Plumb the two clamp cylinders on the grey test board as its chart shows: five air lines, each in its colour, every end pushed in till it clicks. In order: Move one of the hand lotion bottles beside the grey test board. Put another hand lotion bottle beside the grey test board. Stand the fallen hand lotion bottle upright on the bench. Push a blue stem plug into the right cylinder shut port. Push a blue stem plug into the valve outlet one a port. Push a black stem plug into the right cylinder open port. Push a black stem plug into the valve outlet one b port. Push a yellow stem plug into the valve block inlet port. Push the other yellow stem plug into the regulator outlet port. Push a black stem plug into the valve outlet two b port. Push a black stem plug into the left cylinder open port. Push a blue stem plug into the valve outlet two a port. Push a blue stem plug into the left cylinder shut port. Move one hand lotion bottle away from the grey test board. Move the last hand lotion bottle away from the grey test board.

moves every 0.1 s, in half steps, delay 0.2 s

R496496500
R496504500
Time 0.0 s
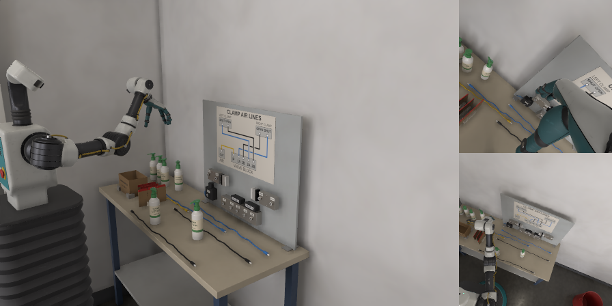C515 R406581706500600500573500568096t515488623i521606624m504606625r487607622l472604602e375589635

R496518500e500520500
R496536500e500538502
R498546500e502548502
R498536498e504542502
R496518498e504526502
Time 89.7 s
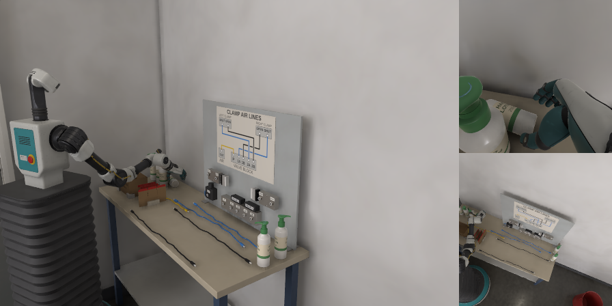C515 R413685802481584550589494544066t515507624i521587625m504587625r488588621l472590609e349652704

R485534517502500502500
R491522511
R494510504
hold
hold
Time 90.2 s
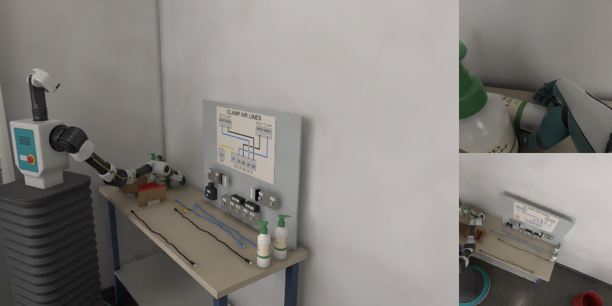C515 R411694806477581554589495545066t515507624i521587625m504587625r488588621l472590609e349650706

Rt500505500i500495500m500495500r500495500l500494500
hold
Ri500495500m500495500r500495500l500495500
Rt500504500i500495500m500495500r500495500l500495500
Rt500504500i500495500m500495500r500495500l500494500
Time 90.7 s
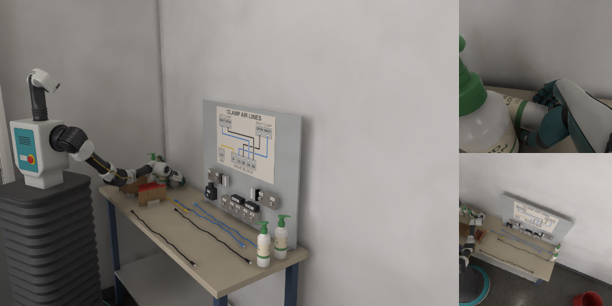C515 R411694806477581554589495545056t515511624i521583625m504582625r488583621l473584609e349650706

Rt500504500i500495500m500495500r500495500l500495500
Rt500504500i500495500m500495500r500495500l500495500
Rt500504500i500501500m500495500r500495500l500495500
Rt500501500i500499500m500499500r500494500
Rt500509499i500495499m500498499
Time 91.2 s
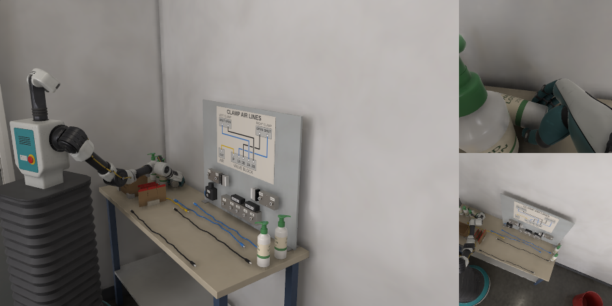C515 R411694806477581554589495545047t515515625i521577626m504576626r488575622l472575609e349650706

Rt501518497i500490499m500496499r500498500
Rt501524495i500488498m500494498r500497499
hold
Rt501524495i500486498m500492498l500498500
hold
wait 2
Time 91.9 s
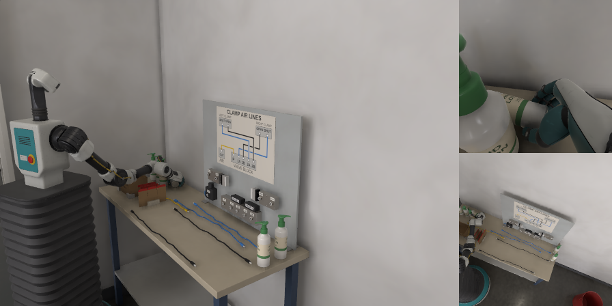C515 R411694806477581554589495545043t515517624i521576626m504575625r487573621l472572609e349650706

R504494494
R509490487500498500500
R516490479500496500500
R520492472500494500500
R523492466500494500500
R527492462498494500500
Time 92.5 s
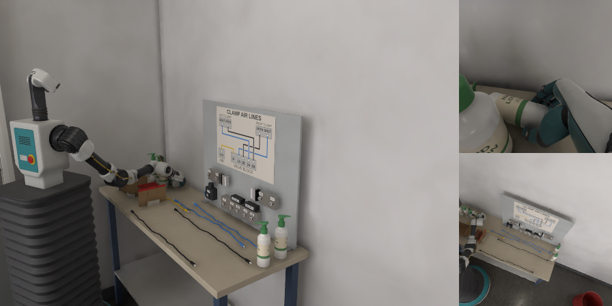C515 R414693802476581554588495547043t515517624i521576626m504575625r487573621l472571609e351651703

R533492457498496500500
R536494453498496500500
R538494445498496502500
R539494439496494502500
R543494432496494502500
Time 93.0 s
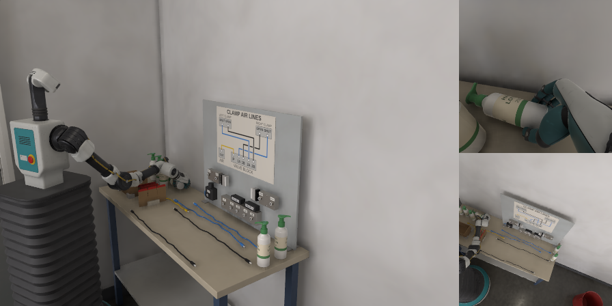C515 R423693791473581551586497551043t515517624i521576626m504575625r487573621l472571609e358653695

R543496430496496502500
R539496433496496502500
R535494437
R532494441498498500500
R528496448498498500500
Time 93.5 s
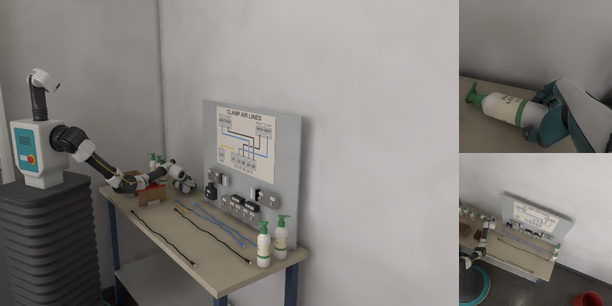C515 R433693775470582548584500554043t515517624i521576626m504575625r487573621l472571609e367653683

R522498454498498502500
R521496460498498502500
R517498467
R514498471
R508498477
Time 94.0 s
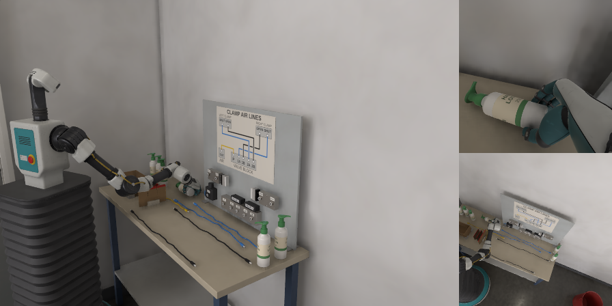C515 R440693764468583546583501555043t515517624i521576626m504575625r487573621l472571609e373652675

R505496484t500518497i499490498m501494499r500498500
Rt500506500i500497500m500498500r500499500
R500498496t500499500i500501500m500501500r500501500l500501500
Rt500497500i500503500m500503500r500503500l500504500
Rt500496500i500505500m500505500r500505500l500506500
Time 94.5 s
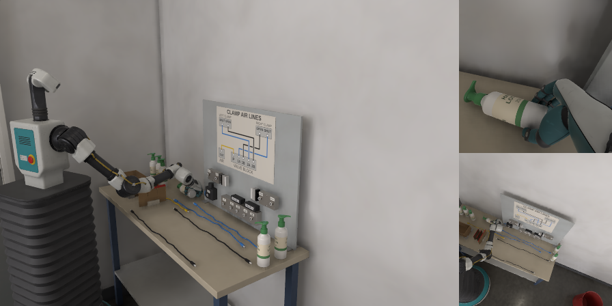C515 R442694760468583546583501555046t515515625i521576626m504576626r487573622l472572609e374652672

Rt500490500i500512500m500512500r500514500l500516500
Rt500492500i500509500m500509500r500512500
Rt500496500
Rl500502500
Rl500501500
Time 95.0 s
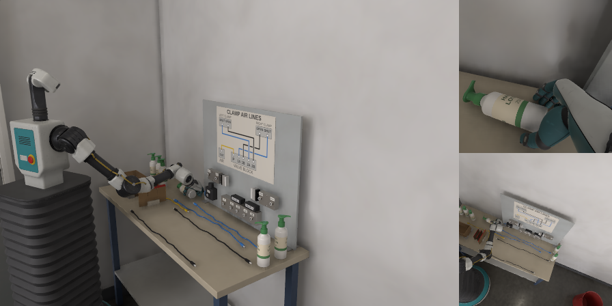C515 R442694760468583546583501555067t515506625i521588626m504587626r487587622l472589609e374651673

R496494500
R496484500496500496500
R494470502492500495500
R489458509487500491500
R485450517483498489500
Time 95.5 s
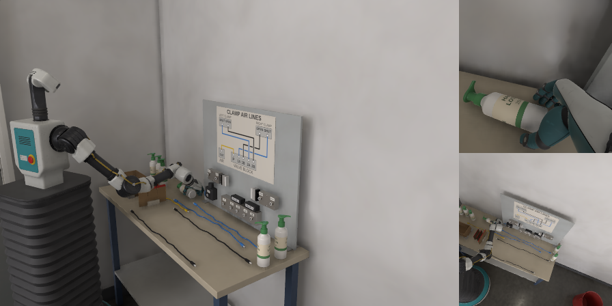C515 R442692760470585544583502555066t515506625i521588626m504587626r487588622l472590609e374652673

R480450526479498486500
R476452530475500482500
R476464528475500484500
R478472526481500485500
R487484513489500493500
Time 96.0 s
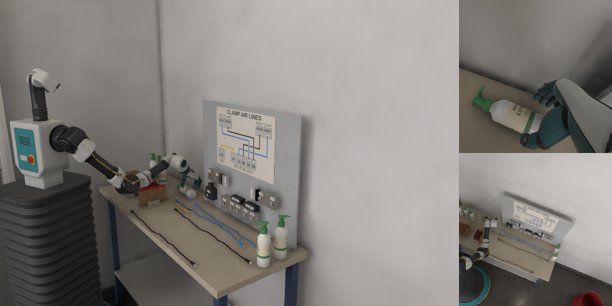C515 R438681766480594527583501555066t515506625i521588626m504587626r487588622l472590609e370651684

R494492504496500496500
hold
hold
hold
R492498503496500494500
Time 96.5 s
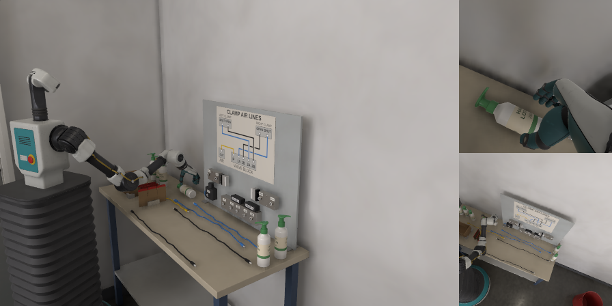C515 R437680767484596522583501555066t515506625i521588626m504587626r487588622l472590609e368651687

R488498505491500489500
R485498509486500481500
R483498511482500477500
R479500514478500474500
R479502514478502472500
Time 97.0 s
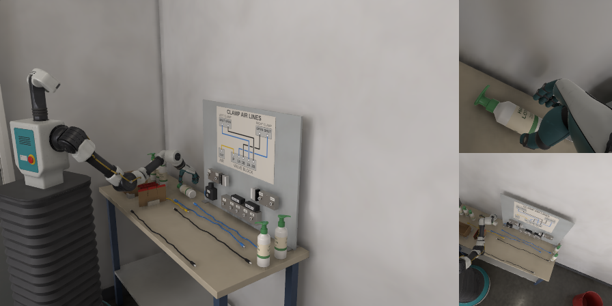C515 R435680769495599514583496555066t515506625i521588626m504587626r487588622l472590609e363652692

R479504514478504472500
R479506514478504472500
R485518515480502473500
R489534513484502479500
R495548508
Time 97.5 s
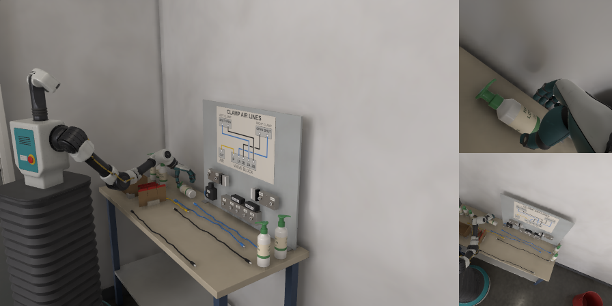C515 R431683772519598495583487555066t515506625i521588626m504587626r487588622l472590609e352653700

R500550506498500494500
R504540502500500498500
R502524502
R500508500
hold
